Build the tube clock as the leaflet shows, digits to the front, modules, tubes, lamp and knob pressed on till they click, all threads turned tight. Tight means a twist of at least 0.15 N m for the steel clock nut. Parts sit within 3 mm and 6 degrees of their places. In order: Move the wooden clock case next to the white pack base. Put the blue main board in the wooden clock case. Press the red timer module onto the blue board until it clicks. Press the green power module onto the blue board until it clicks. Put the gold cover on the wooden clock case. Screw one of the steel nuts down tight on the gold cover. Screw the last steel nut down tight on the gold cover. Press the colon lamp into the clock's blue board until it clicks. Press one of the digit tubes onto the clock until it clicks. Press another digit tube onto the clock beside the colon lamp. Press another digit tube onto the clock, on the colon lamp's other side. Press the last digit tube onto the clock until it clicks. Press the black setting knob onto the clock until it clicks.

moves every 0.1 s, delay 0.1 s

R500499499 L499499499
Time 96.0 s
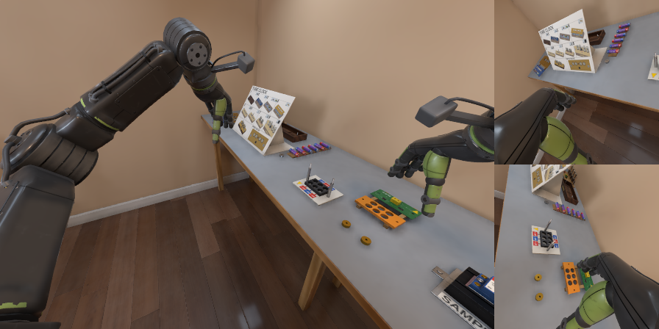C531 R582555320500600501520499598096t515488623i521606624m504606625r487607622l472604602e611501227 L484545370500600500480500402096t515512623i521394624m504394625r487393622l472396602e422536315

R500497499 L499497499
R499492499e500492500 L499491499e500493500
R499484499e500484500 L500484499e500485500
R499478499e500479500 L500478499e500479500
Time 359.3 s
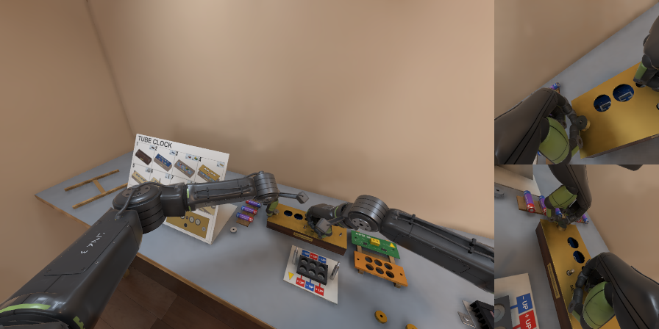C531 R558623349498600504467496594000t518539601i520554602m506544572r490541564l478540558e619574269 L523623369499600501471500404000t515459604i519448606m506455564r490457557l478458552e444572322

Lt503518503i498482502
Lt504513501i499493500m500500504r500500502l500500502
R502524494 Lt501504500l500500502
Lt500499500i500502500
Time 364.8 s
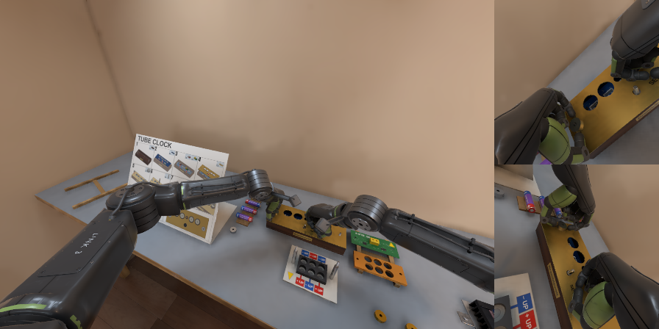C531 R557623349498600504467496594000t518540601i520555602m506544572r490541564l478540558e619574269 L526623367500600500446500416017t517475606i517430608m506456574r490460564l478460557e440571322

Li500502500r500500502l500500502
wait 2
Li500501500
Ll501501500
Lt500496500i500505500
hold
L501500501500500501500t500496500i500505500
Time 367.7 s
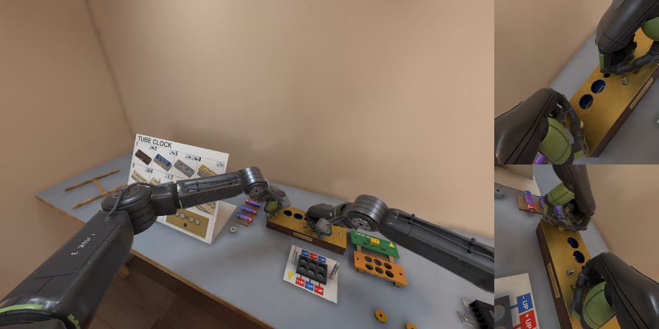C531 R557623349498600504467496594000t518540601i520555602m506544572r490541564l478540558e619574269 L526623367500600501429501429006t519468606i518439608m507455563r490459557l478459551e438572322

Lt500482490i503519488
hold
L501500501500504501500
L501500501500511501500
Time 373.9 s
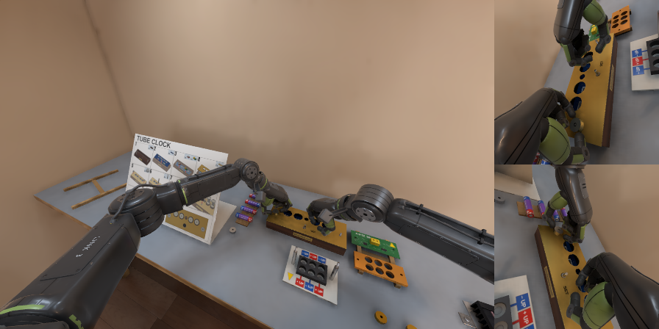C531 R557616347499600501467499594004t518533606i518561607m506544574r490541566l479540559e619570268 L526623367500600500402500478016t517475606i517431608m507457574r490459566l479461560e440574321

hold
Rt500499501i500501502m500500501 Li500499500
Rt500493509i498510512m500499510
Rt501476517i499525517m498512532
Rt499464516i502537514m497542547
Rt498464508i506533505m499555539
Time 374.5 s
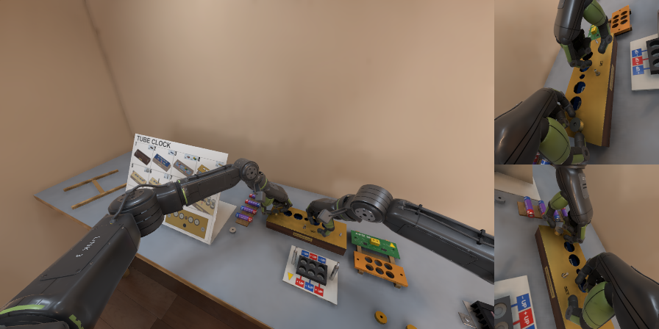C531 R557616347499600501467499594017t518526615i516571619m506543586r490541566l479540559e618571268 L526623367500600500402500478016t517475606i517431607m507457574r490459566l479461560e440574321

Rt499478501i505518500m502547519
Rt498490499i505505500m503526504
Rt499495499i502502500m502514500
Ri502503499 Li500500501
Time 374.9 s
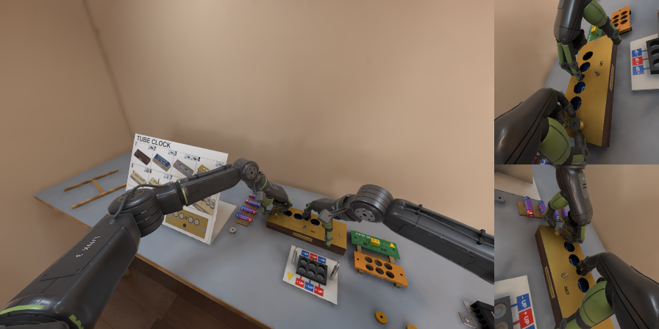C531 R557616347499600501467499594095t516491624i522603625m506599625r490541566l479540559e618571268 L526623367500600500402500478016t517475606i517431607m507457574r490459566l479461560e440574321

hold
Rm500501500
Rt500504501i500497500m500495500 L499494499
Ri500498500 L499484498
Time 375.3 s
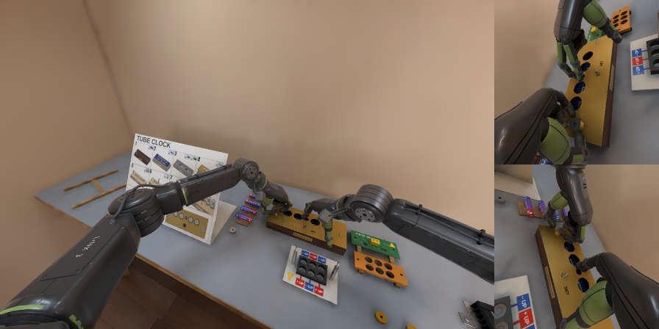C531 R557616347499600501467499594096t515488623i524603625m506607625r490541566l479540559e618571268 L526623367500600500402500478016t517475606i517431608m507457574r490459566l479461560e440574321

Rm500495500 L498473498t500495500i500505500e499485503
Rt500506501i500503499m500499500 L496468497e497482503
R492495500500499500500t500510502i500502500m500498501r500500498l500500499 L486470492500499500500i500506500
R478490501500497500500t500511500i501497498m500490500r500499500l500499501 L471476483i501505500
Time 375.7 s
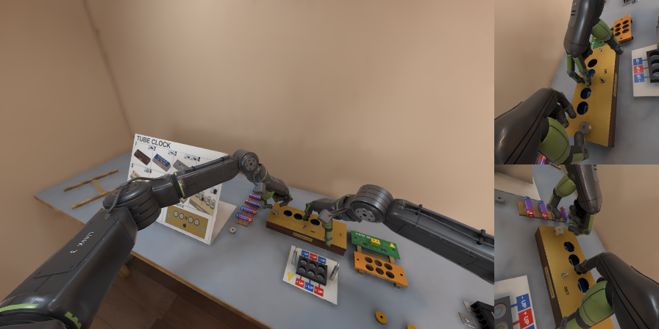C531 R557616347499600501467499594091t515493624i523597627m506601625r490541566l479540559e618571268 L525613366500600500402500478012t517472606i517434608m507457574r490459566l479461560e439569322

R464484502500495500500t500510500i501495499m500488500 L460481478500498500500
R456481502500495499500t500507499i500493499m500489500r500500501e480491524 L455482476t500503500i500501499
R454481502501494499500t499508499i500491499m500488499e476490526 L455483476500499500500t501497498i501506497m500500499r500500499l500499499
R453483502500494500500t499509500i500490500m500488500e474491525 L457483475t500497500i500501500m499500500l500499500
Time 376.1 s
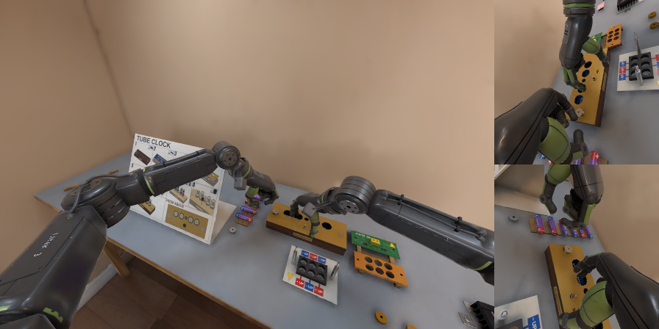C531 R544611348499600500461499592071t516506625i524592626m506590626r490540566l479539560e612568276 L510604357500600501403500476008t517470606i518439608m507457574r490459566l479461560e421565317

R452488502500494500500t500510500i500490500m500488500 L458483475499499500500
R451493501500494500500t500510500i500488500m500489500 L457483475499498500500t500495498i500504498m500500499r500500499l500500499
R451500501500494500500t500509500i500489500m500495500 L457483475t500499500i500499500m500500501r500500501l500501500
R452506502501494500500t500502500i500495500m500495500 L457482476499499501500e466490472
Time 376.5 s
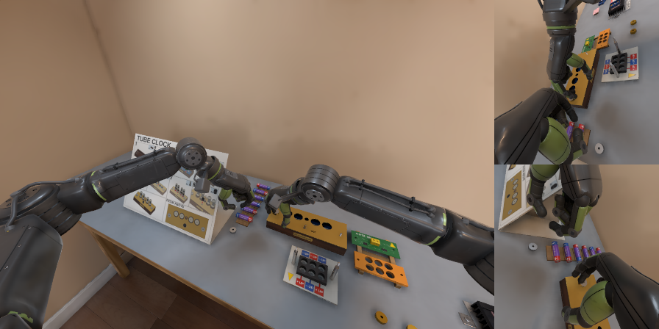C531 R522606349500600500453500588046t515516625i524579626m506576625r490540566l479539560e599566287 L492597347500600501404501474003t517467606i518441607m506457574r490459565l479460559e403563308

R454511502501494500500t500503500i500496500m500498500 L457483478499499501500m500500501e468490470
R455513502501494501500t500502499i500497499m500497499l500500499 L456484481500498500500e468493465
R460513501500494501500t501509498i500494499m500496499r500500498l500501498 L454485488
R468509500500496500500t500501500i500499500m500499500r500500501l500501500 L452486496499499501500
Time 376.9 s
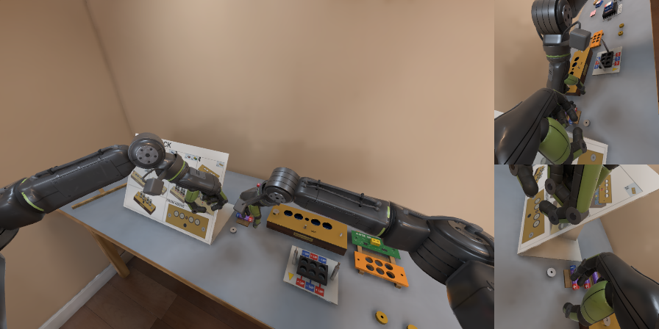C531 R502610350500600500445500583036t515521625i524572626m506571625r490540566l479539560e584568295 L473590337500600501404500471003t517466606i518440607m506457575r490459566l478461560e388559293

R480506500501498500500m500501501r500500501 L453490506499499501500
R492502500r500500501 L454492516500499500500
Ri500501500 L457495524500499500500
L460497529500498501500
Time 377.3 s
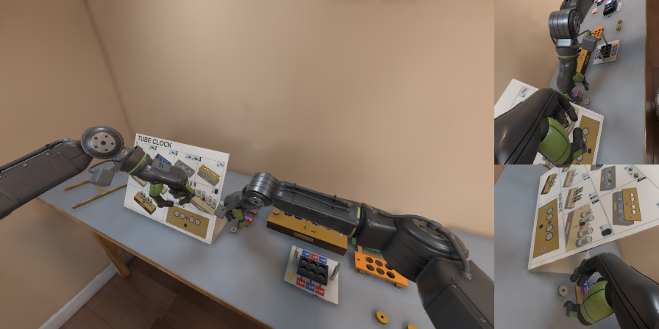C531 R492614351500600501441499581033t515523624i524570625m506571625r490540566l478540560e576570297 L452586340500600500405500470003t517467606i518440608m506457575r490459566l478461560e381558282

L463499532
L464499533500499500500
L468499529500499500500
L474499523e506497511
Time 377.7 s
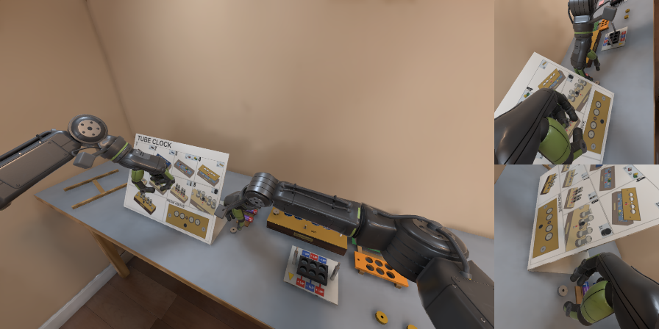C531 R492614351500600501441499581034t515522624i524571625m506571626r490540566l478540560e576570297 L434586354500600500405500468003t517467606i518440608m506457575r490459566l478461560e382559284

L484498514
L494498505
hold
hold
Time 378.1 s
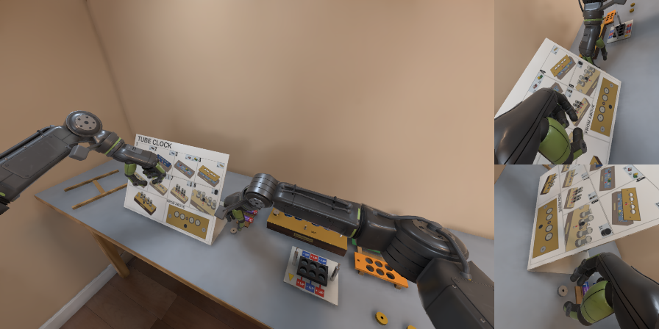C531 R492614351500600501441499581034t515522624i524571625m506571626r490540566l478540560e576570297 L426586361500600500406500467003t517467606i518440608m506457575r490459566l478461560e384559287

hold
hold
L501498498
R502498499 L501497497
hold
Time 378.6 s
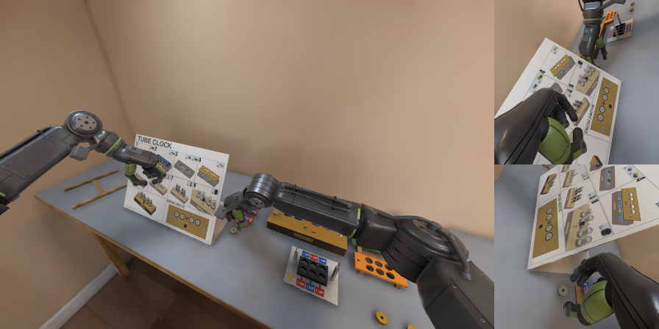C531 R492614351500600501441499581034t515522624i524571625m506571626r490540566l478540560e576570297 L426586361500600500406500467003t517467606i518440608m506457575r490459566l478461560e384559287

hold
hold
R496510503
R493521507499499501500
R494523505
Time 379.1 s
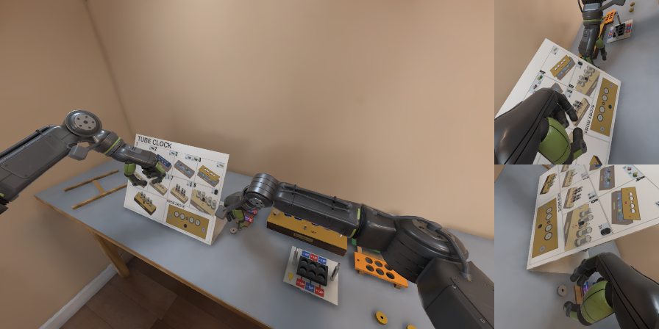C531 R492616352500600501441499581034t515522624i524571625m506571626r490540566l478540560e575571297 L426586360500600500406500467003t517467606i518440608m506457575r490459566l478461560e383559287

R499520501500500500500 L501498499
R501516499
R501513499
R500507499
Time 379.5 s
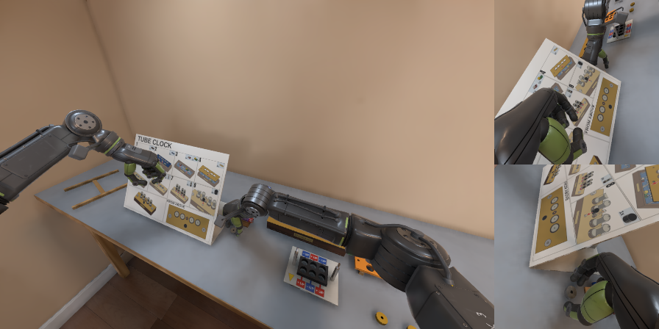C531 R490625353499600500441500581034t515522624i524571625m506571626r490540566l478540560e573577296 L426586360500600500406500467003t517467606i518440608m506457575r490459566l478461560e384559287

hold
hold
Rt500506500i500495500m500495500
hold
Ri500495500m500495500
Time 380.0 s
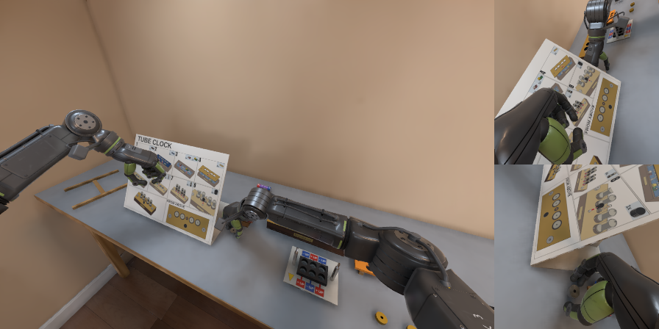C531 R490627353499600500441500581033t515523625i524570625m506571625r490540566l478540560e572578296 L426586360500600500406500467003t517467606i518440608m506457575r490459566l478461560e384559287

Rt500506500i500495500m500495500
Ri500495500m500495500
Rt500506500i500495500m500495500
Rt500507500i500495500m500494500
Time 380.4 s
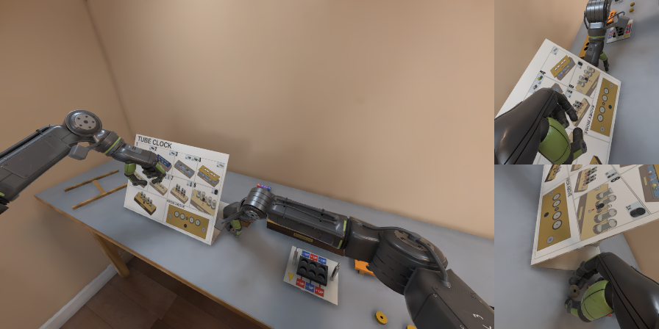C531 R490627353499600500441500581021t515528625i524563625m506564626r490540566l478540560e572578296 L426586360500600500406500467003t517467606i518440608m506457575r490459566l478461560e384559287

Ri500495500m500494500
Rt500504499i500498500m500499499
Rt501508497i499498499m500498498r500500499l501500499
Rt501511496i499497498m500497497r500500497l501500497
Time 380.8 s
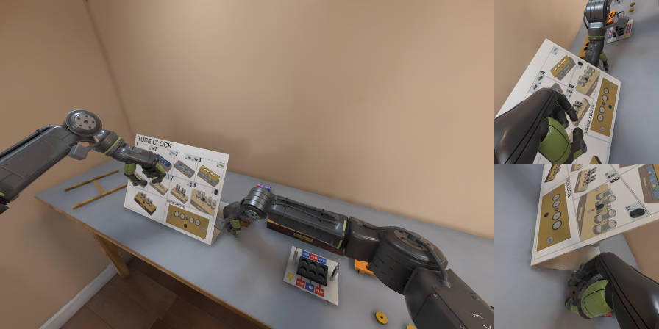C531 R490627353499600500441500581016t515529626i524560626m506560626r490540566l478540560e572578296 L426586360500600500406500467003t517467606i518440608m506457575r490459566l478461560e384559287

Rt501511497m500496498
Ri499496499m500495499r500500497
Rr500500497l500500498
Rl500500498
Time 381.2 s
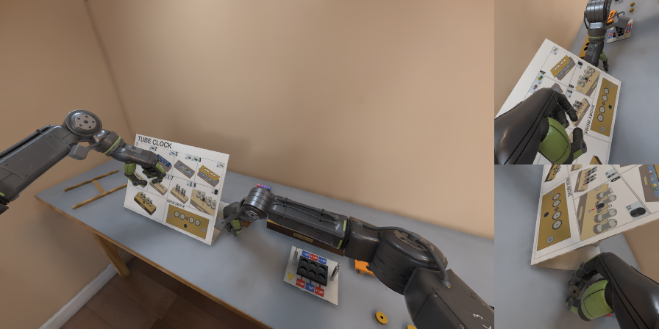C531 R490627353499600500441500581015t515531625i524560625m507561625r490540563l479540557e572578296 L426586360500600500406500467003t517467606i518440608m506457575r490459566l478461560e384559287

R501499499
R502494499r500500497l500501498e501494502
R501488499
R500489499
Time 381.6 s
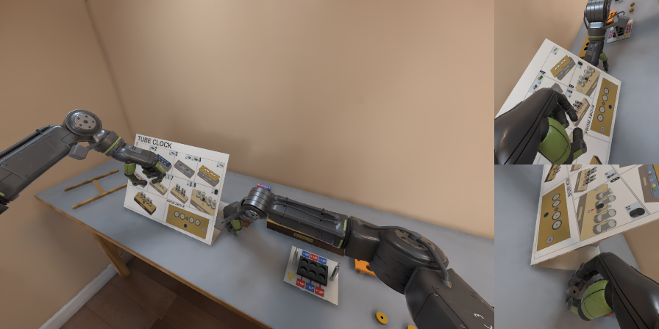C531 R490626353499600500441500581015t515531625i523560626m507561626r490540561l479540555e573576296 L426585360500600500406500467003t517467606i518440608m506457575r490459566l478461560e384558287

Rm499495498r500501499l500501498
hold
R501499499
R501496499r500501499 L504499498
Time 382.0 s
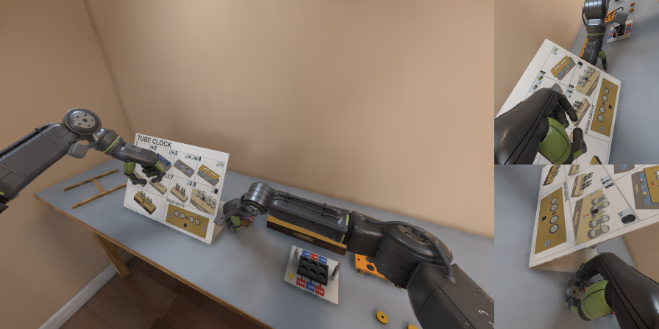C531 R490623353499600500441500581015t515531625i523560626m506561626r490541558l478541553e573574297 L426585360500600500406500467003t517467606i518440608m506457575r490459566l478461560e384558287

R501481499 L517500492
R504466498500501500500 L532500486
R520465496500503500500 L543500482e499499500
R538472494500504500500 L550501480500499500500e502498504
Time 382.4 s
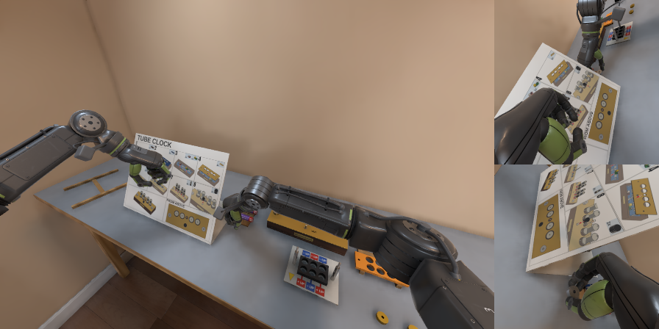C531 R491616353499600500441500581015t515531625i523560626m506561626r490542558l478541552e574571297 L433585358500600500406500467004t517467606i518440608m506457575r490459566l478461560e384559287

R548477494500505500500 L553501480e504499508
R551481493500505500500 L552502481500500500500
R552484492499505500500 L551503483
R552486492499505500500e538492480 L552505485
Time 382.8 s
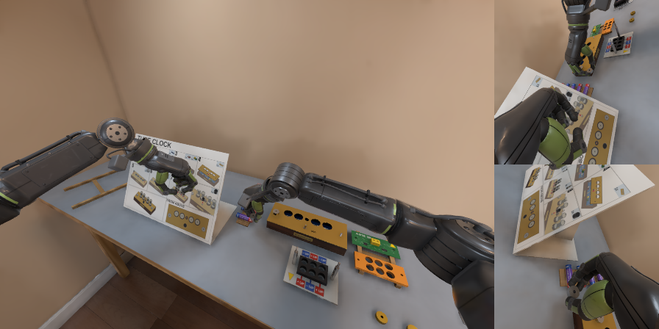C531 R509606351499600500447499585015t515531625i523560626m506561626r490542558l478541552e590566293 L455586350499600500406499467004t517467606i518440608m506457575r490459566l478461560e385558290

R552489492500504500500e536493478 L553508488
R553492493500504500500t500509498i500495498m500495497r499501500e535497475 L553510491
R554498492499505500500e534500472 L553512495
R553502492499505500500 L552514499
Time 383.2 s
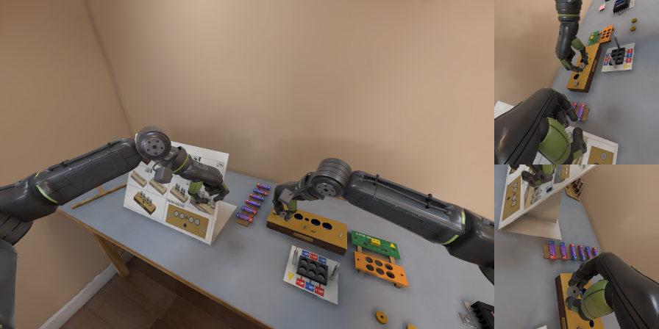C531 R532601348499600500453499588015t515531625i524560626m506560626r490542558l478541552e607564282 L478590345499600500406499467004t517467606i518440608m506457575r490459566l478461560e394559300

R553506492500505500500 L552516503
R552508492500505500500 L551517506e538503525
R551510492499505499500 L550519507501499500500
R549511493499504499500 L549519508
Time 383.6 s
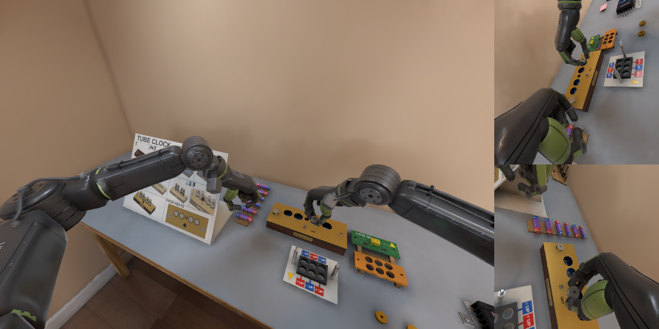C531 R556604345499600500460499592015t514530625i524559625m506560625r490542558l478541552e619565268 L501598347499600499406499467004t517467606i518440608m506457575r490459566l478461560e409561312

R541510494500504500500 L548520509
R531507495500503500500 L548520509
R516503497 L548519509
R505500499 L545518509
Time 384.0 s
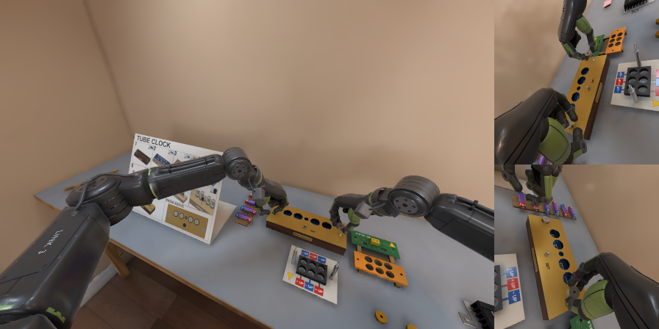C531 R574608342499600500466500594015t514530625i524559625m506560625r490542558l478541552e626567258 L522607351499600500406499466004t517467606i518440608m506457575r490459566l478461560e428565320

L537516507
R498498499 L526511505e529503502
L513505503
hold
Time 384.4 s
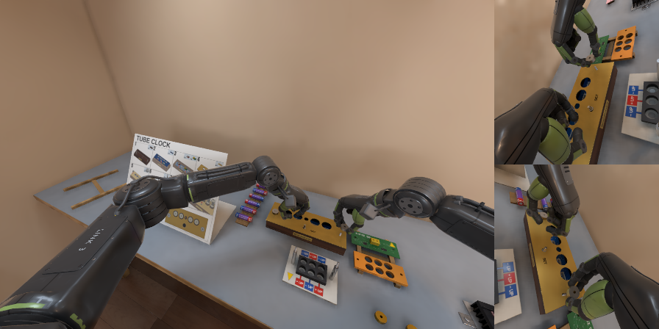C531 R575609342499600499466500594015t514530625i524559625m506560625r490542558l478541552e626567257 L539614354499600500406499466004t518467606i518440608m506457575r490459566l478461560e445568322

hold
hold
hold
hold
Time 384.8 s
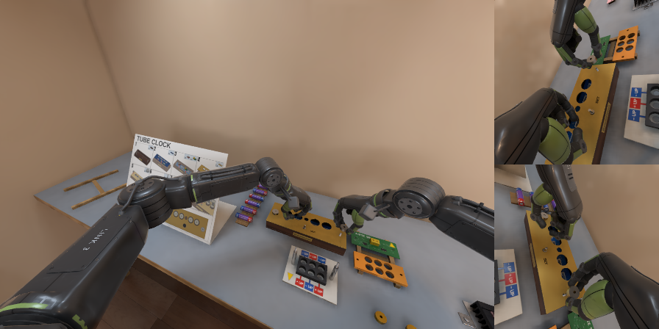C531 R575609342499600499466500594015t514530625i524559625m506560625r490542558l478541552e626567257 L540615355499600501406499466004t518467606i518440608m506457575r490459566l478461560e446568322

R498499500 L498499500
L497499500
hold
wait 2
L500506498
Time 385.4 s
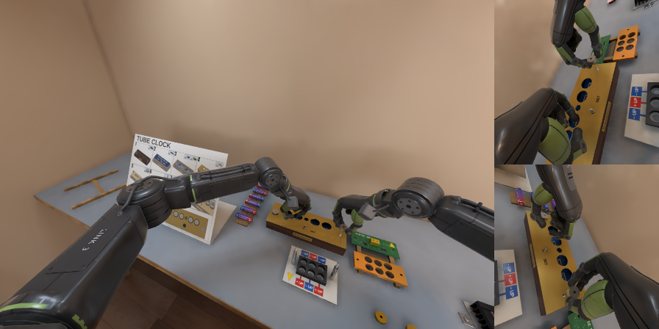C531 R575609342499600499466500594015t514530625i524559625m506560625r490542558l478541552e626567257 L540615355499600501406499466004t517467606i518440608m506457575r490459566l478461560e446568322

L500513498
L499515499
L499513499
L499507499
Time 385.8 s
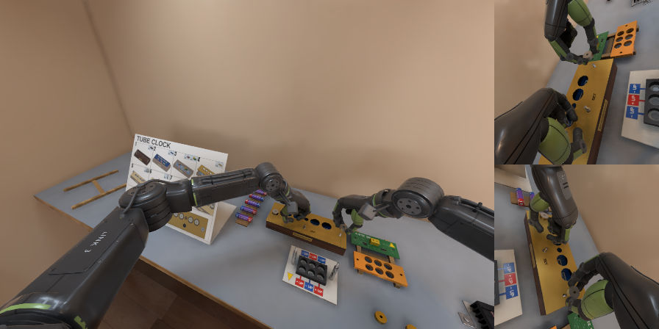C531 R575609342499600499466500594015t514530625i524559625m506560625r490542558l478541552e626567257 L540619354499600500406499466004t518467606i518440608m506457575r490459566l478461560e446571322

L499502499
hold
hold
hold
L499501499
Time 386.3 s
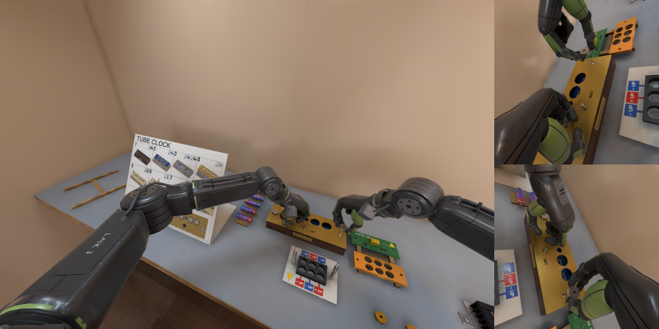C531 R575609342499600499466500594015t514530625i524559625m506560625r490542558l478541552e626567257 L540622354499600501406499466004t517467606i518440608m506457575r490459566l478461560e446572322

L499504499
Rt502510497m500496499 L499506499
L499506500
L498508499i499499501
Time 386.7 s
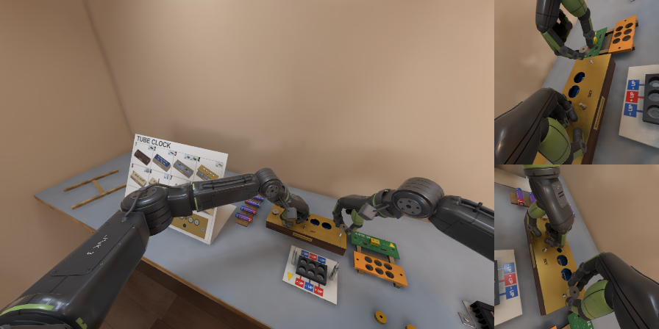C531 R575609342499600499466500594015t515531625i524559625m506561625r490542558l478541552e626567257 L540623355500600501406500466003t517466606i519440607m506457575r490459566l478461560e446573322

R499499500 L498511499i499498502
Rt501508498 L498514499t500501501
Rt501507499l501499501 L497516499499501501500t500501502i499497503
Ri499496499r500500501 L497518499i499497504
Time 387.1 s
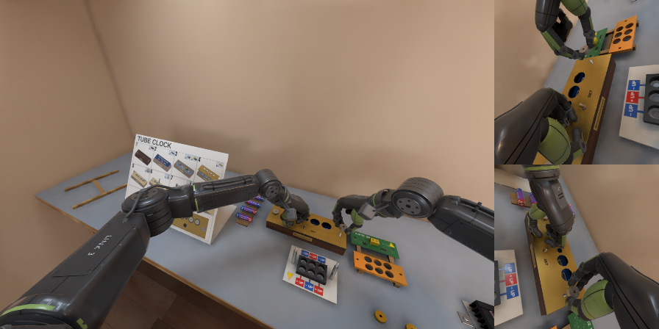C531 R575609343499600499466500594015t515531625i524560625m506561626r490542558l478541552e626567258 L541624355501600501406501466002t517466604i519441605m506457574r490459566l478461560e447574322

Ri499497499 L497519499499500502500t500502504i499496505
Rm500497499r500499501l500500501 Lt500499501i499499502m500500499r500500499
Lt501495499i500503500m500500497r500500497l501499498
Lt501492498i501506499
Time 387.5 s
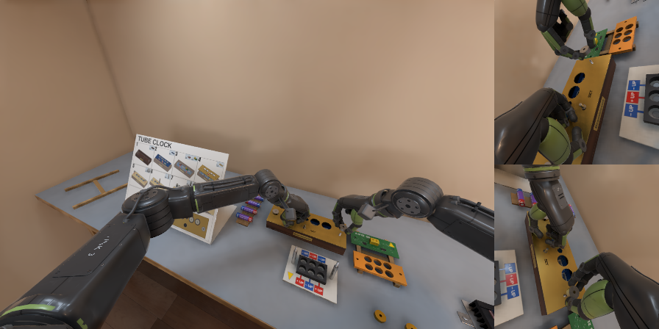C531 R575609343499600500466500594015t515530625i524560625m506560626r490542559l478541553e626567259 L541624356502600501406502466001t517465604i519442605m506457574r490459566l478461560e447574322

Li501505500m500500497r500500497l501499497
Lt501497501m500500497r500500497
R499502500 L494519497t500501502i499501503m500500497l501500498
R499506501 L494520496t500503503i499499504m500500497r500500497l500500498
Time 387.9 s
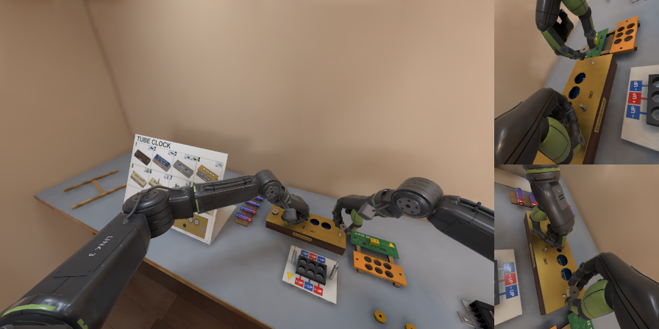C531 R575609343499600499466500594015t515530625i524560625m506561626r490541559l478541554e626567258 L541624356502600501406502466000t518458601i520445602m506457570r490459562l479460556e447575322

R499509502500500499500 L494521496t500505503i499498504m500500497l500500498
R499509502 Lt500506504i499497505m500500497r500500497l500500498
R499505501 L494522497i499496505m500499498r500499498l500499498
Lm500499500r500499499l500499500
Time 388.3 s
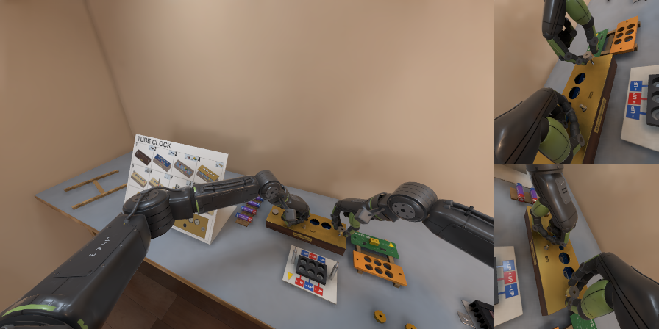C531 R575613344500600499466501594015t515530625i524560625m506561626r490541559l478541554e626569259 L542624356503600501406503466000t518458601i520446602m506457566r490460560l479460554e447575322

L493522496t500507505m500500502r500499501l500500501
Li499495506m500500503r500500502l500501502
Lm500500503r500500503l501501502
L494523497m500500503l501500502
R500500501 Lr500500502
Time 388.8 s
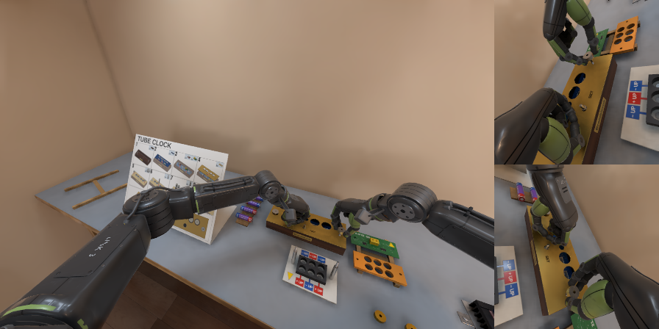C531 R575613344500600500466500594015t515530625i524560625m506561626r490541559l478541554e626569259 L542624356503600501406503466000t518459601i520445602m507456568r490459561l478460555e447575322

R500500502 Lm500500502l500500502
Rt500508498r500500501 Lr500501501
hold
Lm500500501r500500501
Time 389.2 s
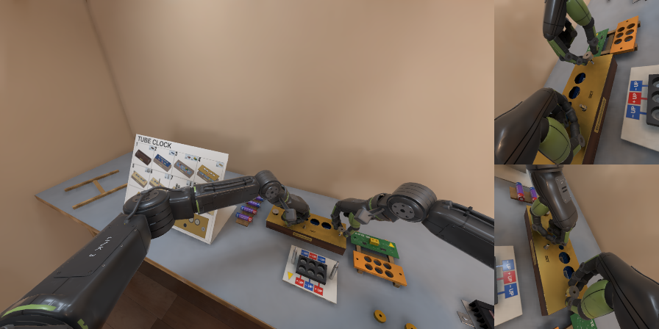C531 R575613344500600500466500594015t515530625i524560625m506561626r490541559l478541554e626569259 L542624356503600501406503466000t518459601i520445602m507456571r490459563l479460557e447575322

hold
R499501501
R499503501
R499505500m500496498r500500499
